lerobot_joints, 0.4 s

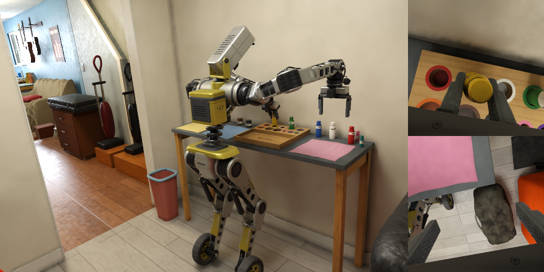R joints 59 124 -53 111 109 -93 -8, 207 -534 239, 0 0 -100, 0 -100 0, 110. L joints 99 8 -112 91 -111 66 -90, 514 -16 93, 47 -1 -88, -1 -100 0, 31. Torso joints 382. Base. Camera -1152 -1114 598, 65 70 -29, 71 -70 -9
{"right_j1.pos": 58.9, "right_j2.pos": 124.2, "right_j3.pos": -53.4, "right_j4.pos": 110.5, "right_j5.pos": 109.3, "right_j6.pos": -93.1, "right_j7.pos": -7.6, "right_grip.pos": 100, "left_j1.pos": 99.1, "left_j2.pos": 8.4, "left_j3.pos": -112.0, "left_j4.pos": 90.7, "left_j5.pos": -110.9, "left_j6.pos": 66.4, "left_j7.pos": -90.2, "left_grip.pos": 28, "t1.pos": 381.8, "forward.pos": 0.0, "left.pos": 0.0, "turn_left.pos": 0.0}

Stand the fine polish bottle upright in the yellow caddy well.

{"right_j1.pos": 58.9, "right_j2.pos": 124.2, "right_j3.pos": -53.4, "right_j4.pos": 110.5, "right_j5.pos": 109.3, "right_j6.pos": -93.1, "right_j7.pos": -7.6, "right_grip.pos": 100, "left_j1.pos": 98.4, "left_j2.pos": 8.3, "left_j3.pos": -112.4, "left_j4.pos": 90.4, "left_j5.pos": -111.6, "left_j6.pos": 66.0, "left_j7.pos": -89.8, "left_grip.pos": 24, "t1.pos": 381.8, "forward.pos": -0.2, "left.pos": 0.0, "turn_left.pos": 0.0}
